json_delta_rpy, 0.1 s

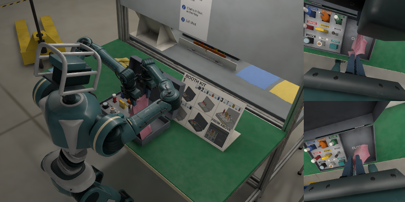R 483 -30 1025, -2 2 -100, -8 -100 -2, 10. L 385 -23 1023, 18 -1 -98, -7 -100 -1, 3. Base. Camera -486 -901 2094, 58 49 -65, 66 -75 1

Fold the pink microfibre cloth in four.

{"right": {"position": {"x": 0.4, "y": 6.9, "z": -4.0}, "grip": 0.06}, "left": {"position": {"x": 0.7, "y": 6.7, "z": -3.3}}}
